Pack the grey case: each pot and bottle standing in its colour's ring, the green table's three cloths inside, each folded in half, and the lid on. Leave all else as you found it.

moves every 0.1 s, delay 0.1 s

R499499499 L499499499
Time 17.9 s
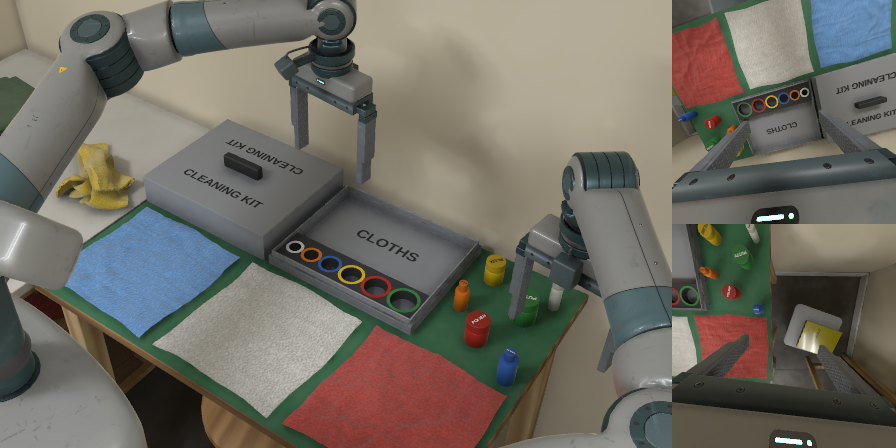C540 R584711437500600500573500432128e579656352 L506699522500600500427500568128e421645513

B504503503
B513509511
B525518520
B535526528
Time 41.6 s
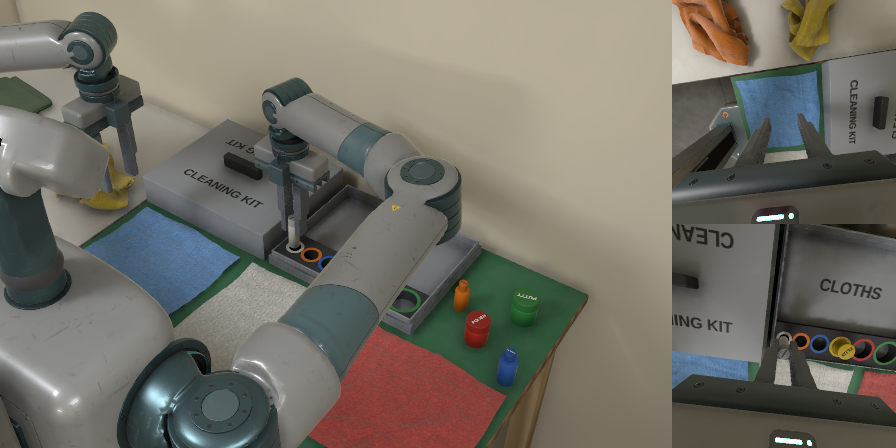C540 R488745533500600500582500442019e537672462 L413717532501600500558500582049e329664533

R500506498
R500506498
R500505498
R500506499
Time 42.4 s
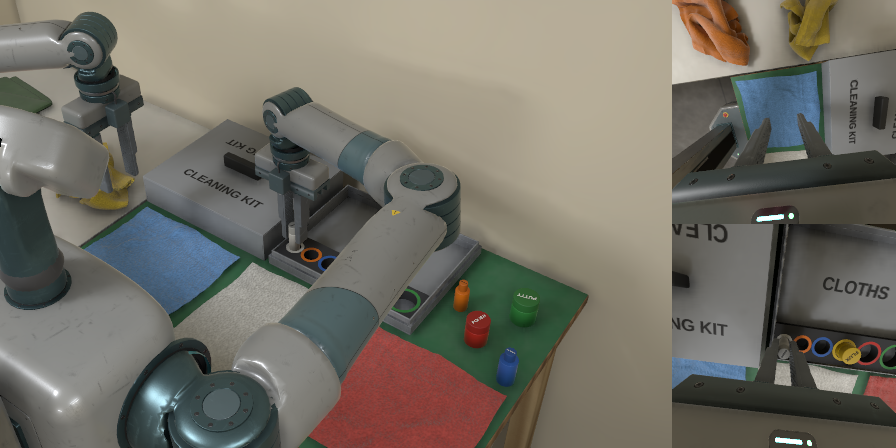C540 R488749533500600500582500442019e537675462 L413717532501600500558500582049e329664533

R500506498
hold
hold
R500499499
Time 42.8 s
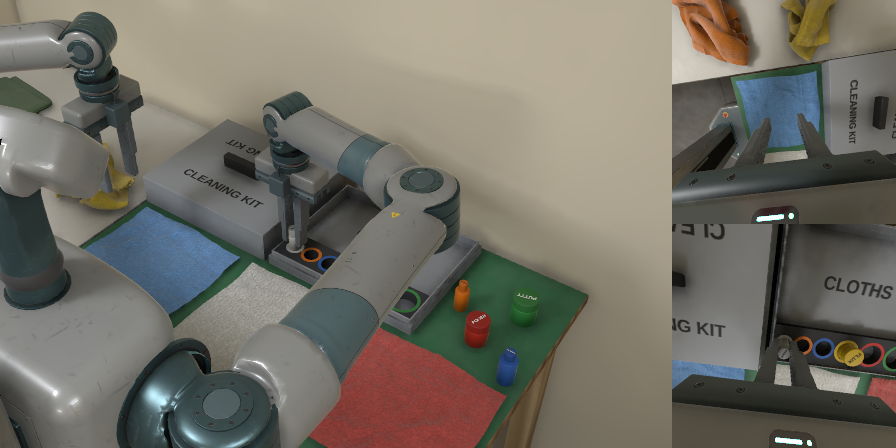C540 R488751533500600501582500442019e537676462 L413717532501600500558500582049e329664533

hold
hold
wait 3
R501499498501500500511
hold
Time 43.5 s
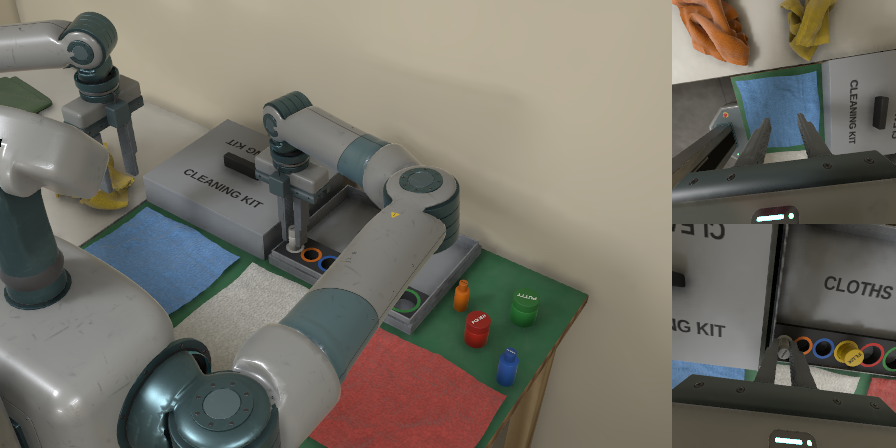C540 R488751533501600500582500442019e537676463 L413717532501600500558500582049e329664533

hold
hold
hold
hold
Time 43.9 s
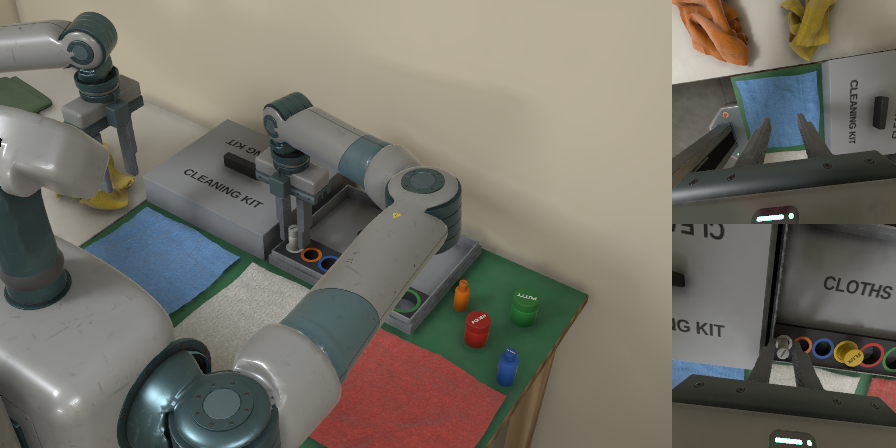C540 R489751533501600501582500442030e537676462 L413717532501600500558500582049e329664533

R500492499
R500485499
R501473498
R505466496
R519464491
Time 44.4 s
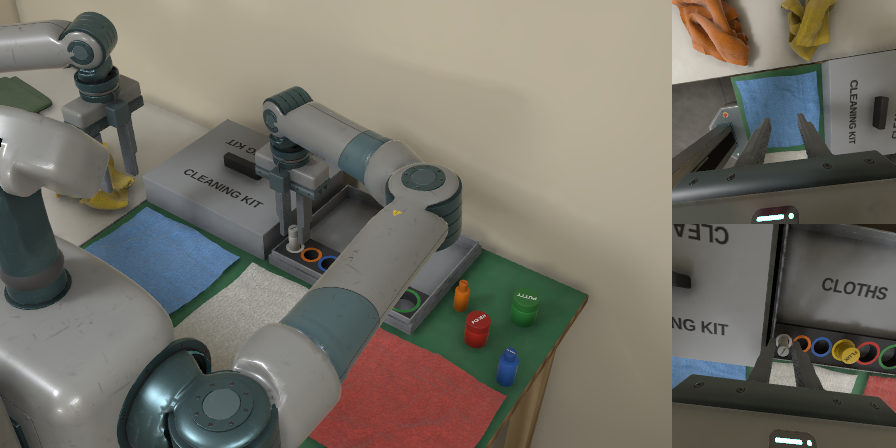C540 R489747533501600501582500442030e537674462 L413717532501600500558500582049e329664533

R534468485500499500503
R544476481499494500500e529487478
R547485480499487500504e531493475
R546492481499482500500e529495475
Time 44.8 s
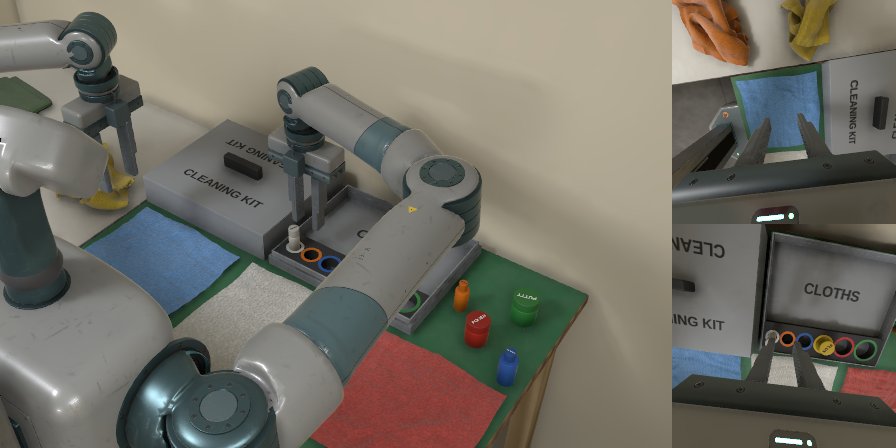C540 R497737529501600501583500444033e544668457 L413717532501600500558500582049e329664533

R545497481500479500500
R545498481500478500500
R545499480500477500505
R545499480500477500500
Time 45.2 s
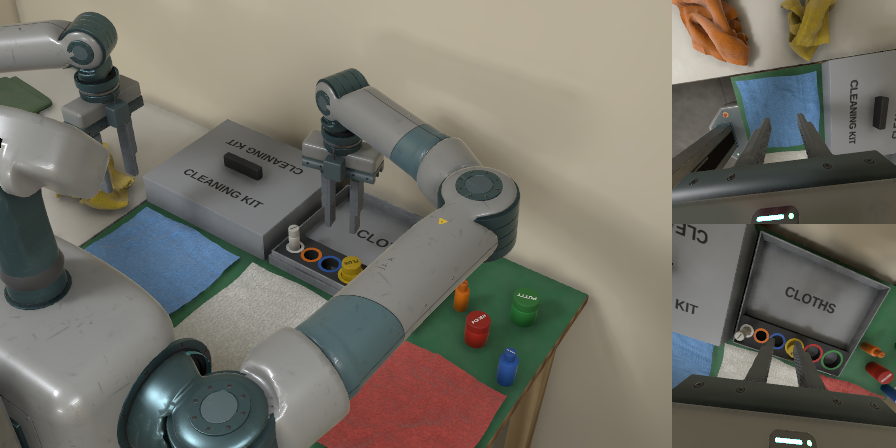C540 R512735523500600501593500463035e554667448 L413717532501600500558500582049e329664533

R545499481500478500500
R545499481500478499500
R546499481500478499505
R546499481500478499500e519500475
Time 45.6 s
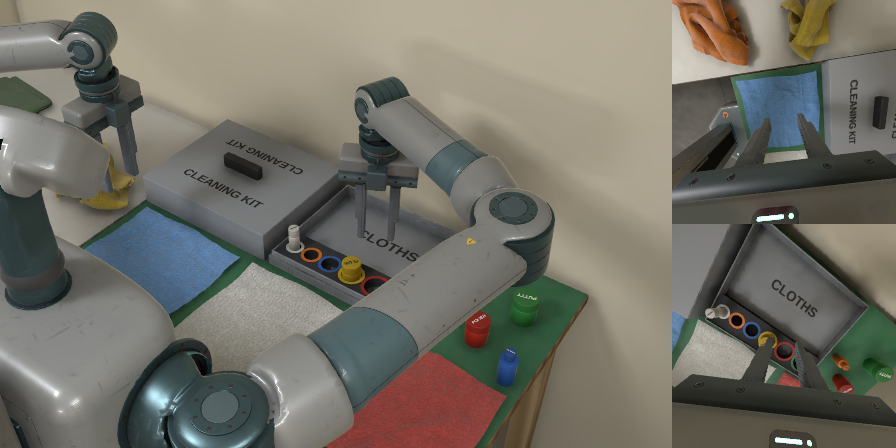C540 R527735518500600501599500488040e563669439 L413717532501600500558500582049e329664533

R545499481499478500500
R545499481500477500500
R545499481500477500505
R545499481500477499500
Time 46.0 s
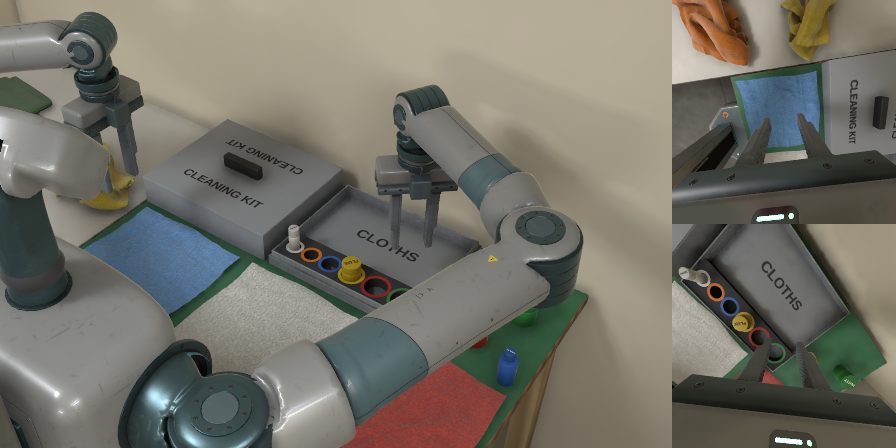C540 R542735512500600501599500514045e569669431 L413717532501600500558500582049e329664533

R545499481500478499500
R545499481500478499500
R545499481500478500505e511500480
R545499481500477500500
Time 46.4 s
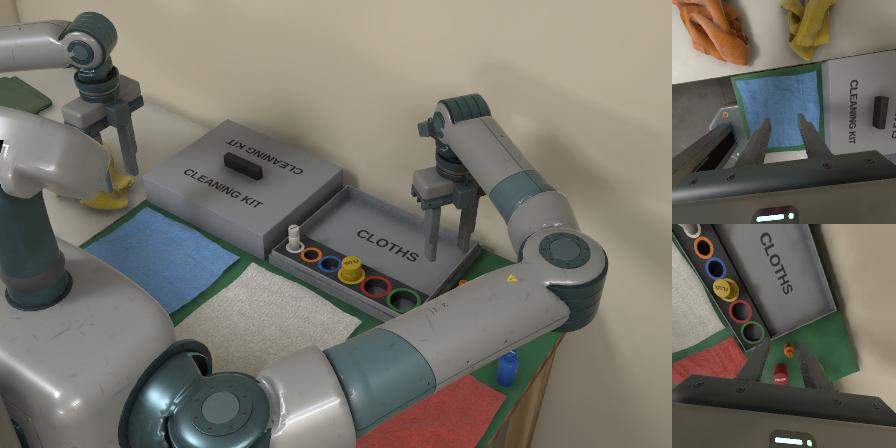C540 R556735506500600501592499538050e574670422 L413717532501600500558500582049e329664533

R546499481500477500500
R545499481500477499500
R545500481500478499505
R543501481500478499500
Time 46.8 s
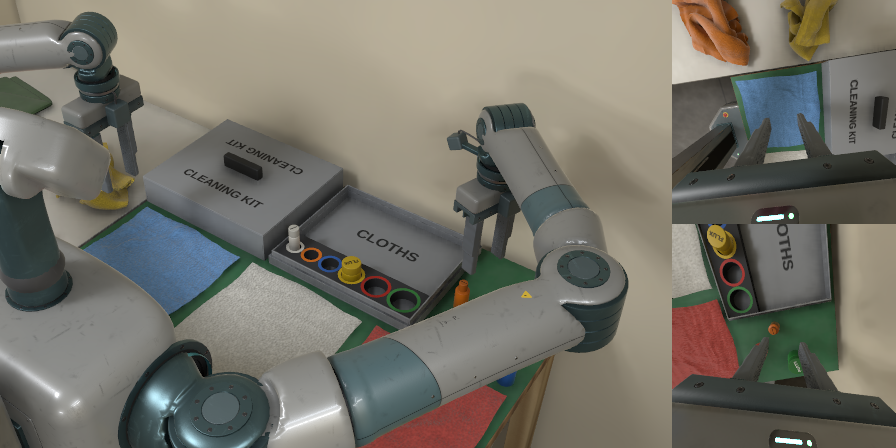C540 R571735500500600501579500561055e578670415 L413717532501600500558500582049e329664533

R541504482500479500500
R535516485500482500500
R527529489500487500500e503515493
R516539493e501516498
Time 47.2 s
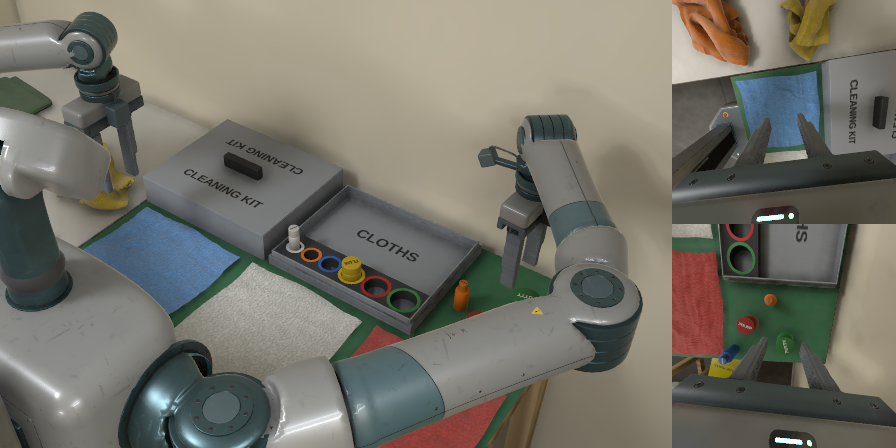C540 R585736495500600501563500578060e580672409 L413717532501600500558500582049e329664533

R507540496500497499500e500516501
R502535498e499517502
R500526499
R500516500
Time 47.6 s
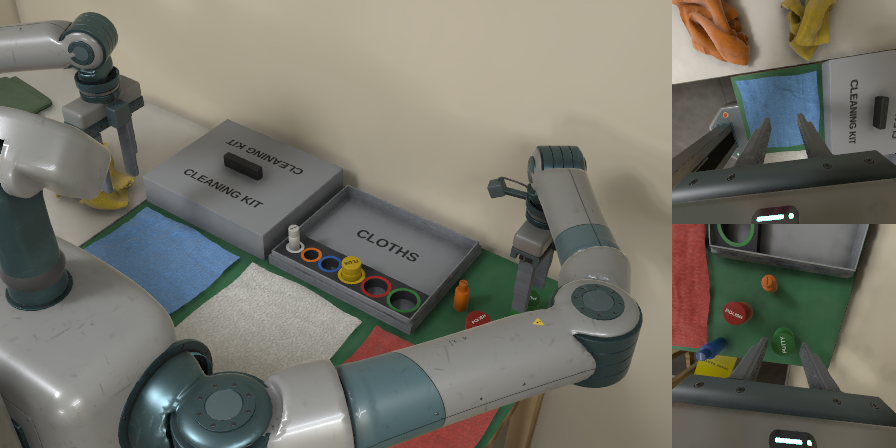C540 R589749493500600500558500582060e581677408 L413717532500600500558500582049e329664533

hold
hold
R499499499
hold
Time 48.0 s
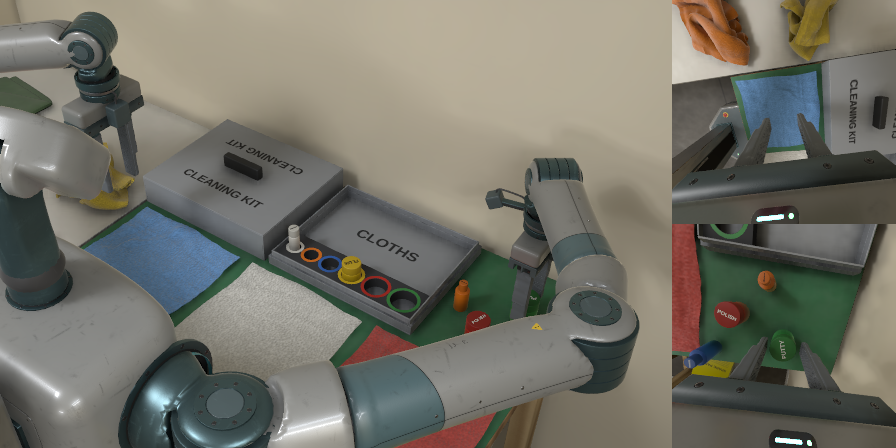C540 R589754494500600500558499582060e581680408 L413717532501600500558500582049e329664533

hold
R500499499500500500495
hold
R500499499500500500495
hold
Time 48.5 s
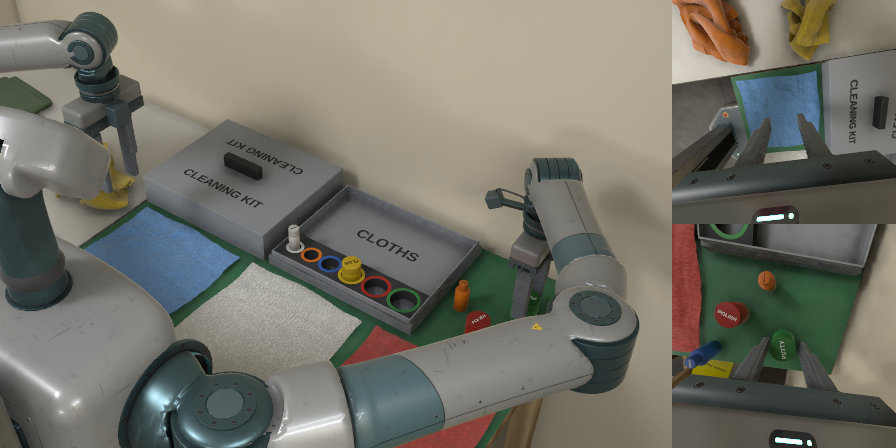C540 R589754494500600500558500582055e581680408 L413717532500600500558500582049e329664533

R499499498500500500495
hold
R500499499500500500495
R500499499
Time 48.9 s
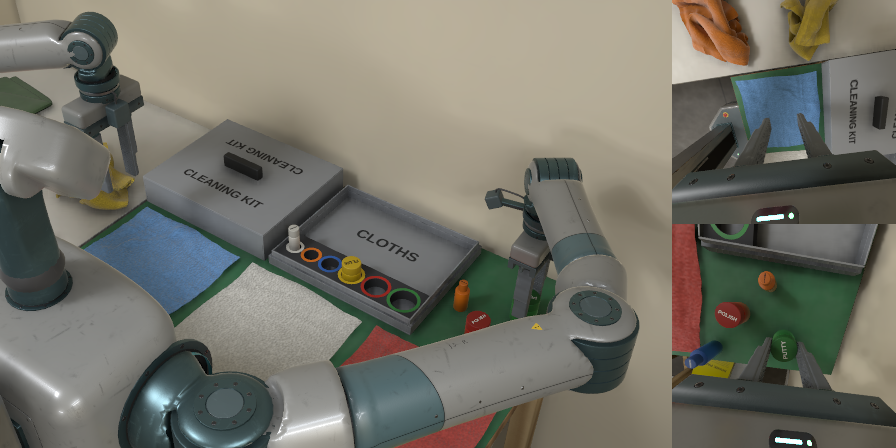C540 R589754493500600500558500582045e581680408 L413717532500600500558500582049e329664533

hold
hold
R500499499500500500495
hold
R500499499500500500504
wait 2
R499493499
R499486499
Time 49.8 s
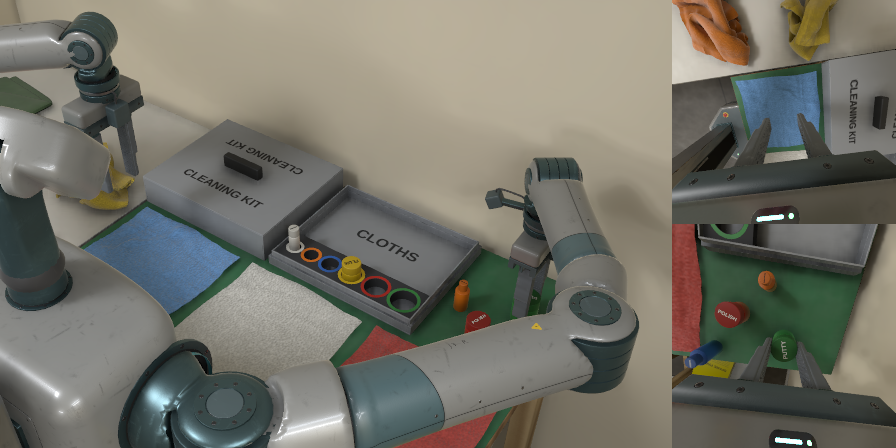C540 R589754493500600500558500582044e581680408 L413717532500600500558500582049e329664533

R499476499
R499467499
R493459499
R485457500
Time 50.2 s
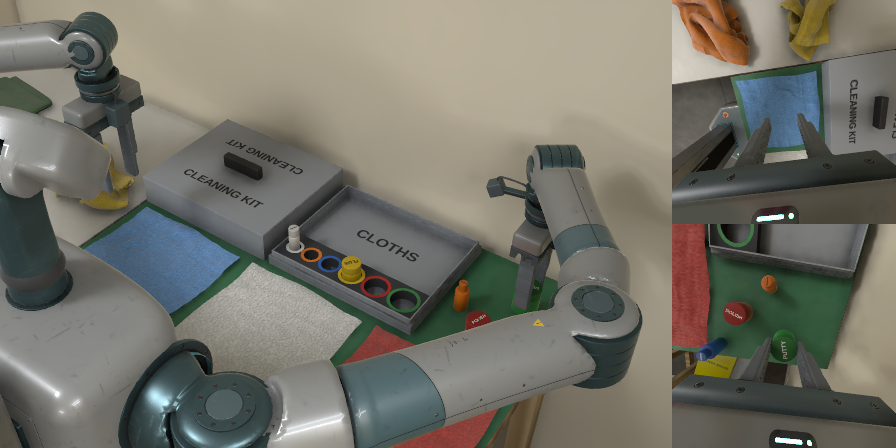C540 R589746493500600500558500582044e581677408 L413717532500600500558500582049e329664533

R470466502e498483503
R457479503e497488506
R448490504e496493509
R444497504e495497512
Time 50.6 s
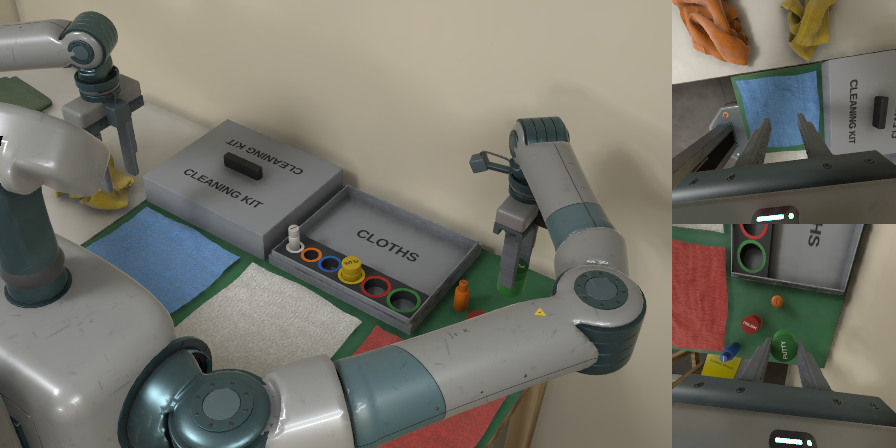C540 R579736494501600501558499582044e581671408 L413717532500600500558500582049e329664533

R443498504
R443499504
R443499504
R443499504
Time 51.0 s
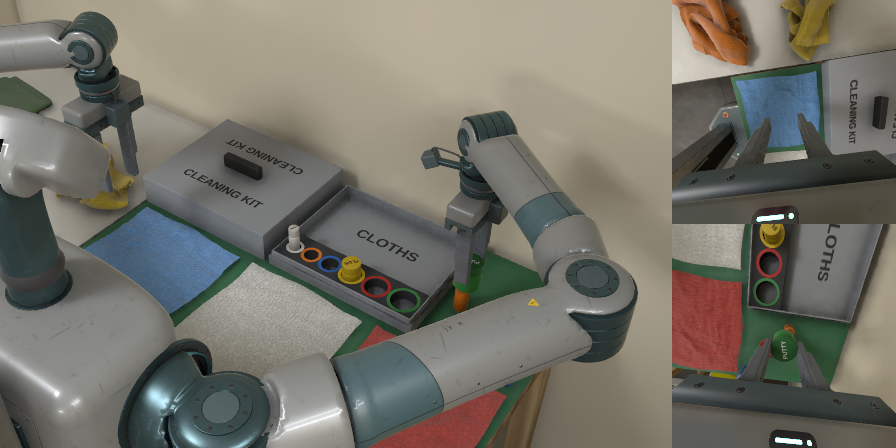C540 R561736496501600500558499582044e579670412 L413717532501600500558500582049e329664533

R443501504
R446505503e490500521
R458514502
R472522501
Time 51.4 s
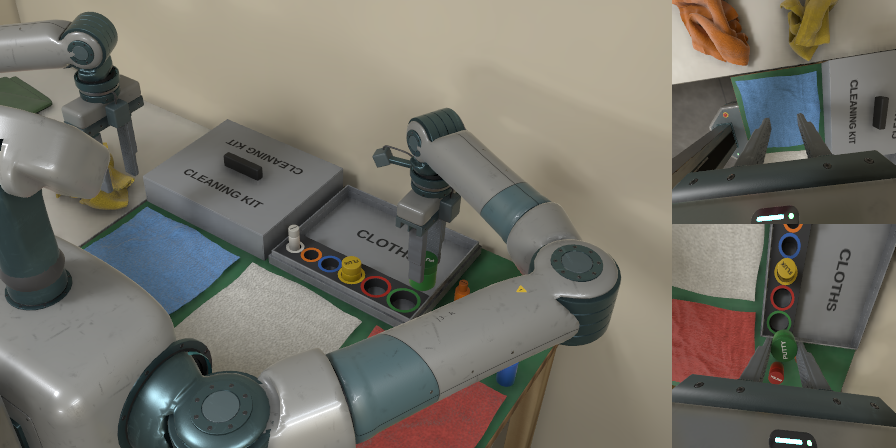C540 R542737498501600500558499582044e576670418 L413717532500600500558500582049e329664533

R485525500
R494522499
R498514499
hold
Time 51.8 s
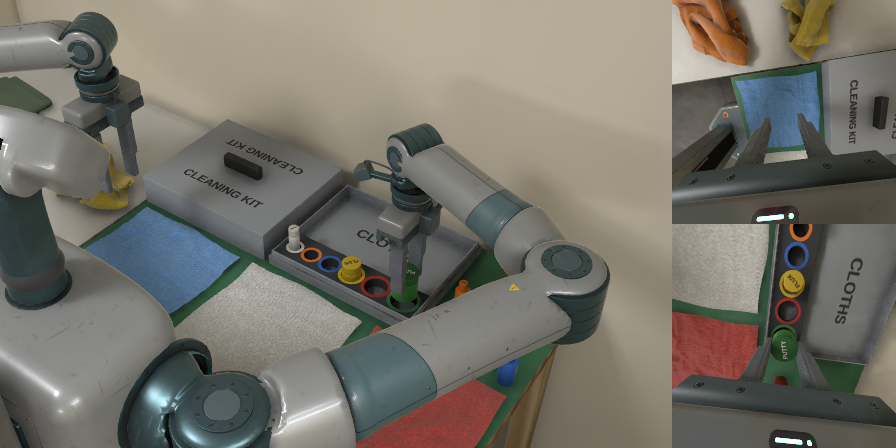C540 R537744498500600500558500582044e575674422 L413717532500600500558500582049e329664533

hold
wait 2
R501500498
R501502498
R501504498
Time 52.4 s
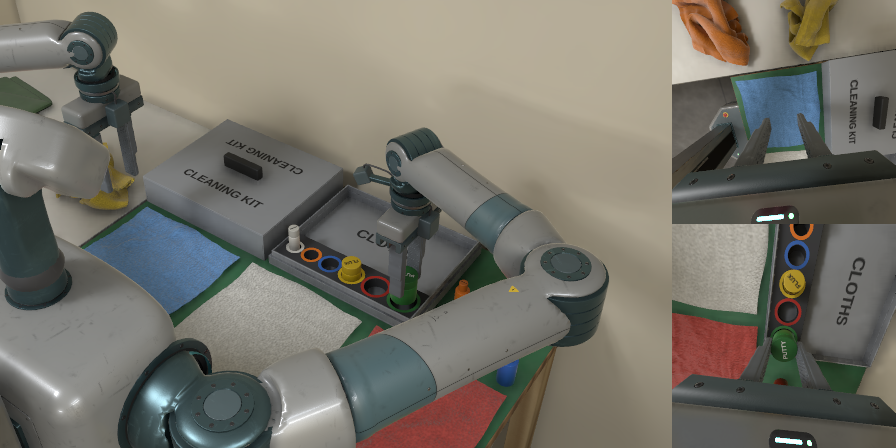C540 R537746498500600500558500582044e575675422 L413717532501600500558500582049e329664533

R501505499
R501506499
R501506499
R500506499
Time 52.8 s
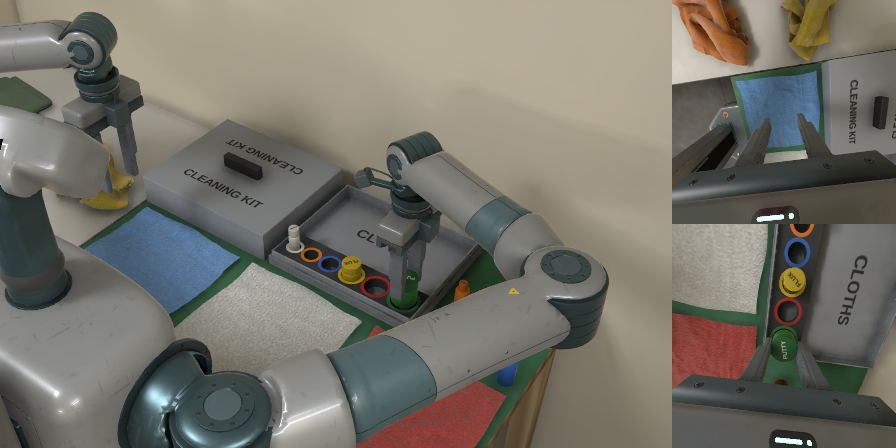C540 R537747498500600500558500582044e575676422 L413717532501600500558500582049e329664533

R500506499
R500506499
R500506498
R500505498
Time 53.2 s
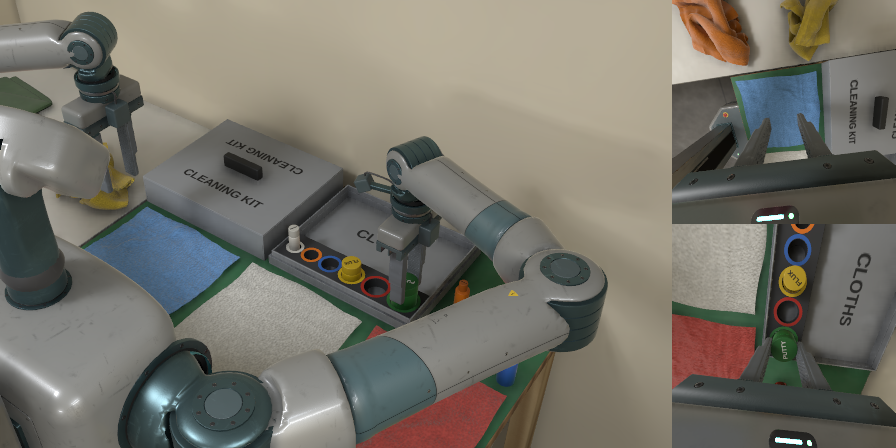C540 R537750498500600500558500582044e575677422 L413717532501600500558500582049e329664533

R500505498
R500506499
R500506499
R500505499
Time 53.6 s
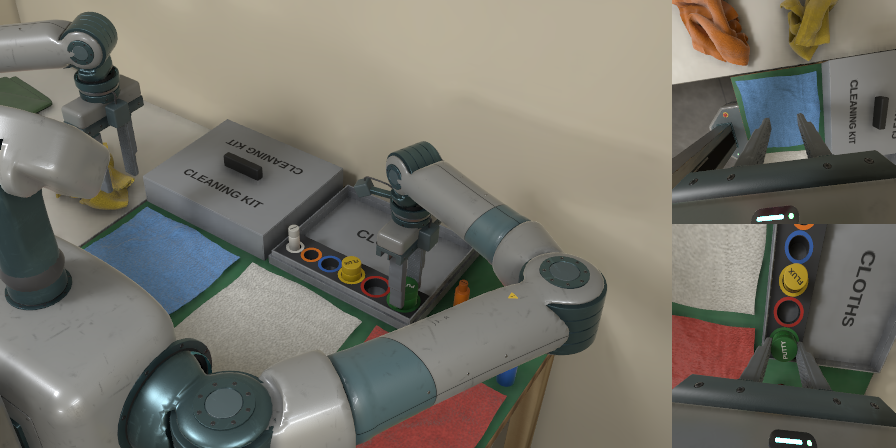C540 R537752498500600500558500582044e575679422 L413717532501600500558500582049e329664533

hold
R500499499
hold
hold
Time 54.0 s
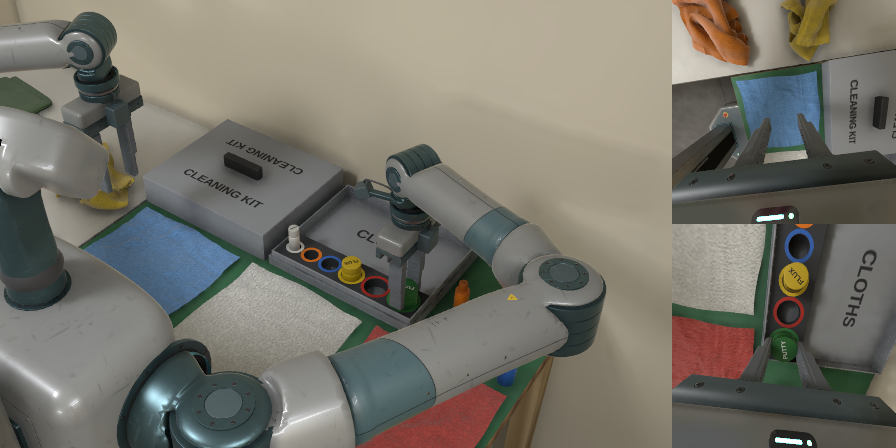C540 R537753498501600500558499582044e575679422 L413717532501600500558500582049e329664533

hold
hold
hold
R500499499501500500511
hold
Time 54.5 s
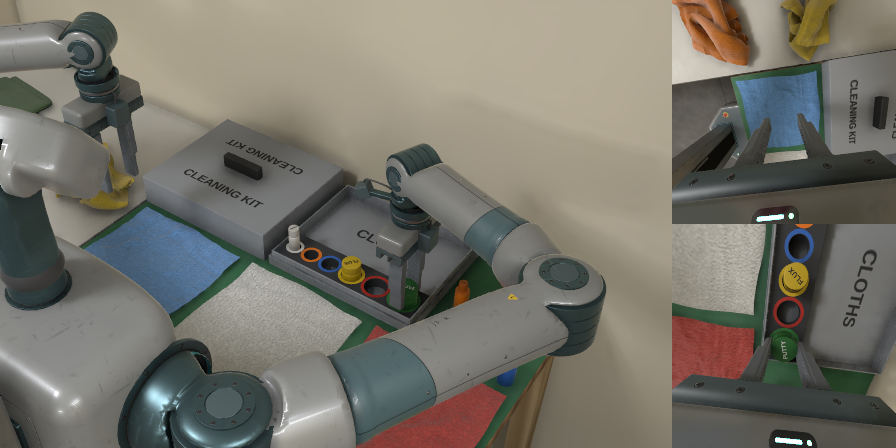C540 R537753498500600500558500582044e575679422 L413717532501600500558500582049e329664533

hold
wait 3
R500493499
R500486498
R501475498
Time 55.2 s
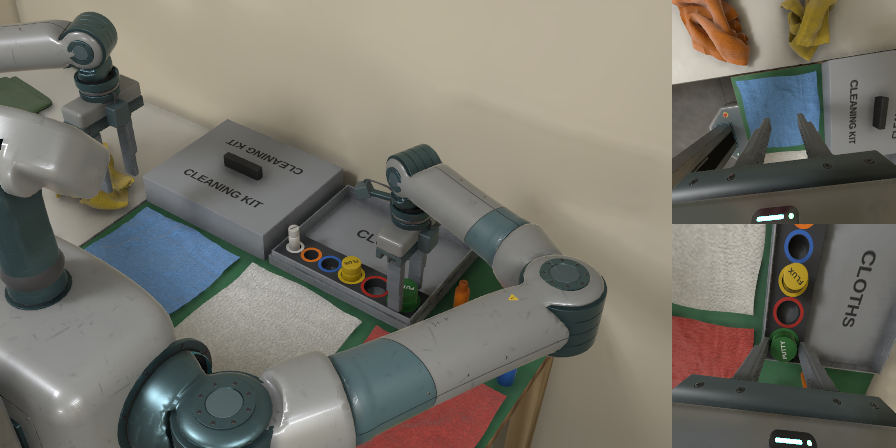C540 R537752498500600501558499582055e575679421 L413717532501600500558500582049e329664533

R504468496
R515466490
R527469482
R539478476
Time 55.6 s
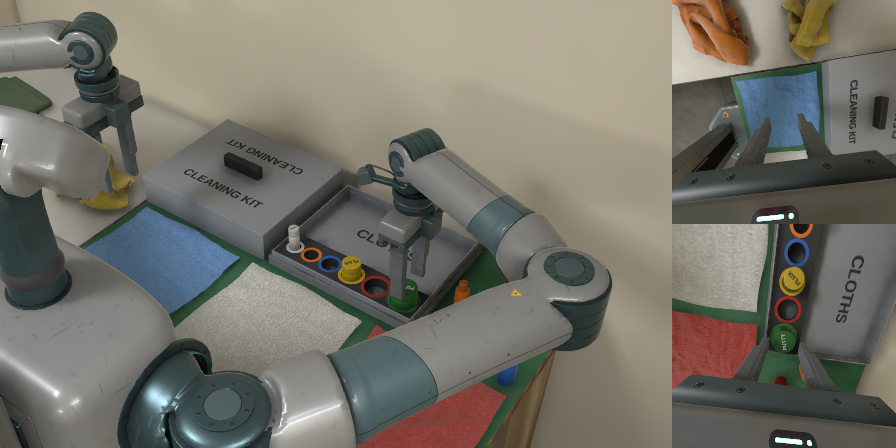C540 R539744497500600501558499582055e576675420 L413717532501600500558500582049e329664533

R546488471e515495464
R550495470e515498461
R550500469e513500463
R546511472e511506466
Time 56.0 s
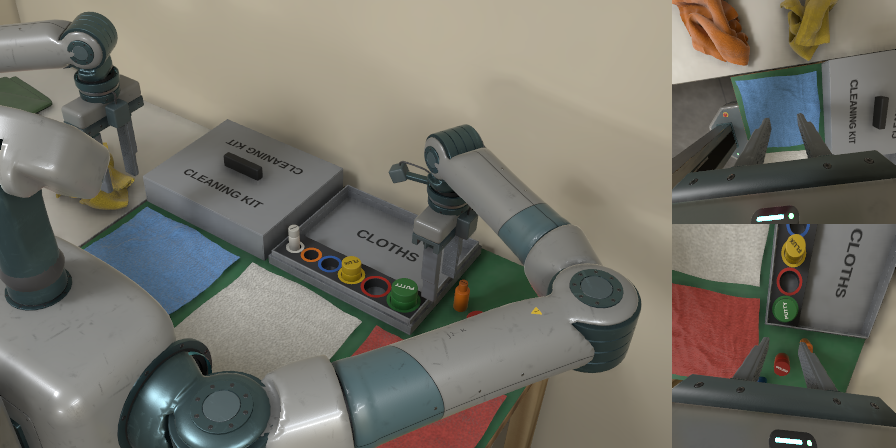C540 R552738489500600501558499582055e581672408 L413717532501600500558500582049e329664533

R538523476
R525533485
R512536492
R504532497
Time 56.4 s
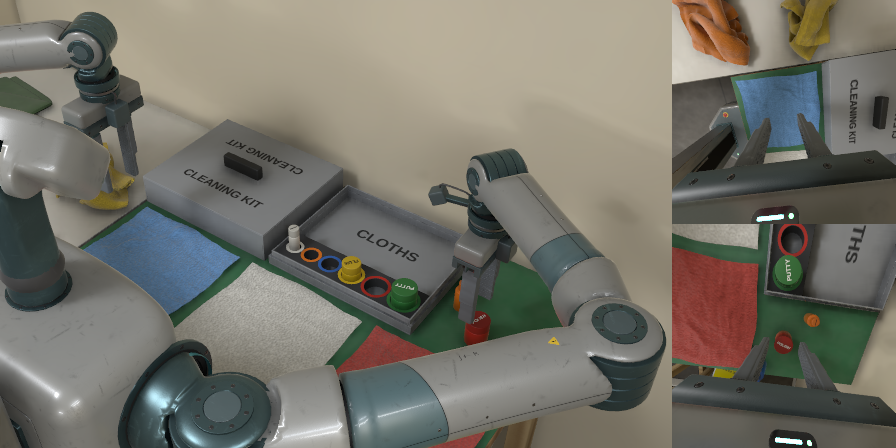C540 R566744481500600501558499582055e584675398 L413717532501600500558500582049e329664533

R500525499
R500515499
R499507499500500500500
hold
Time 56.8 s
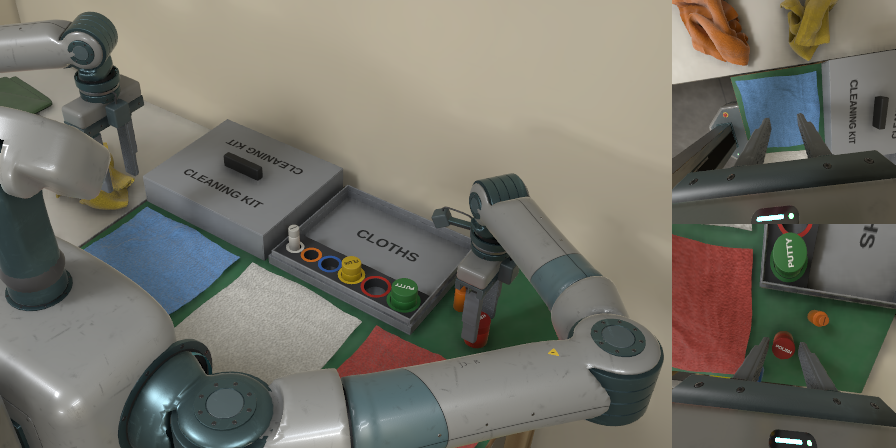C540 R567753481500600501558499582055e584680397 L413717532500600500558500582049e329664533

hold
hold
R500499499500500500495
hold
R500499499500500500495
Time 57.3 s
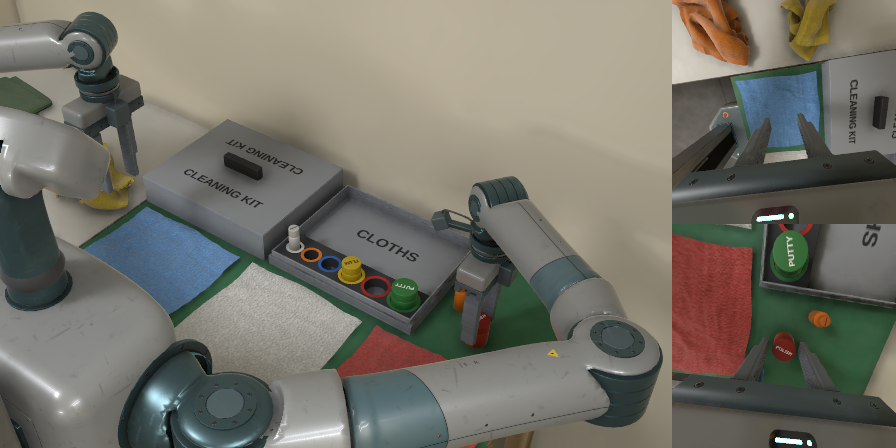C540 R567754481500600500558500582050e584680397 L413717532501600500558500582049e329664533

hold
R500499499500500500495
hold
R500499499500500500495
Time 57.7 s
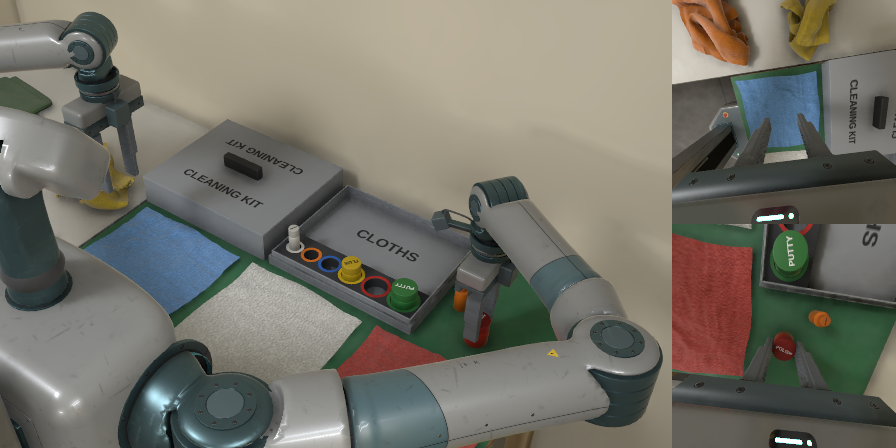C540 R567754481500600500558500582040e584680397 L413717532500600500558500582049e329664533

hold
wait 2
R499493499500500500495
R499485499
R499474499500500500504
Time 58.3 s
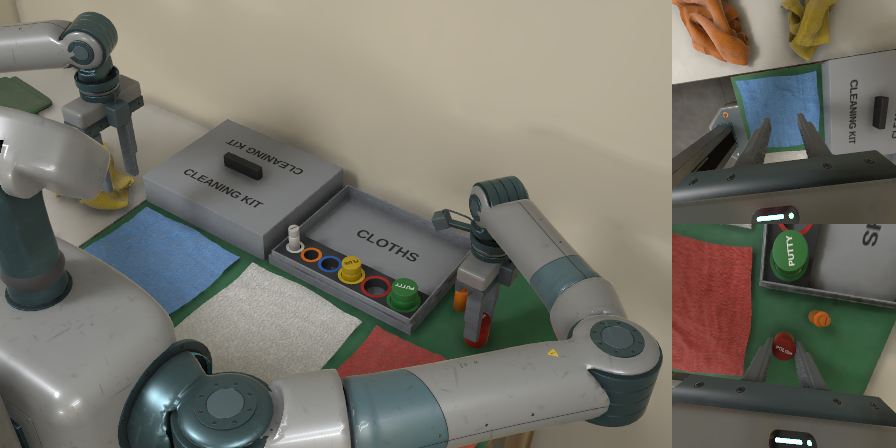C540 R567754481500600500558500582039e584680397 L413717532500600500558500582049e329664533

R498467500
R491461505e497480510
R480461512e495480517
R467471519e491483529
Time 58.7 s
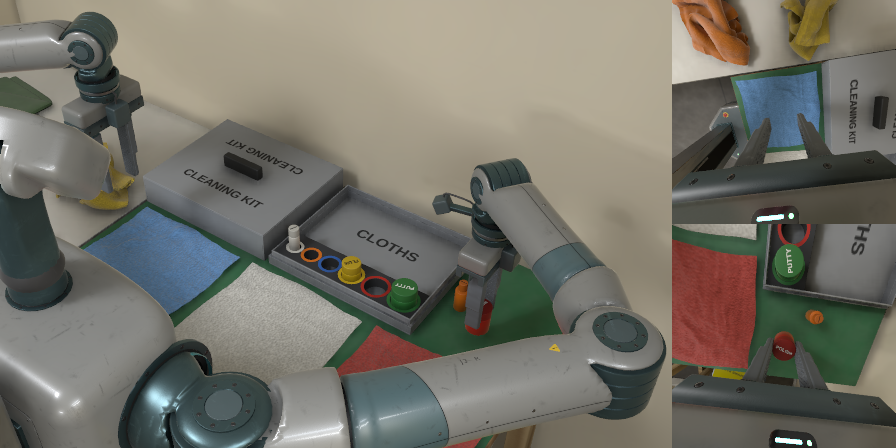C540 R566745481500600500558500582039e584676398 L413717532500600500558500582049e329664533

R458483525
R452494529
R450498530
R449499530
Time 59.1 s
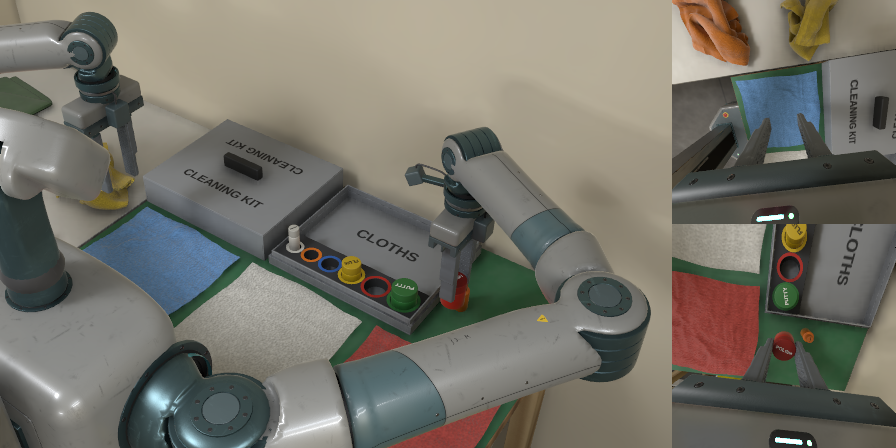C540 R554737489500600500558500582039e581671408 L413717532500600500558500582049e329664533

R449499530
R449500530e477500545
R451502529e476500543
R459509524e479502535
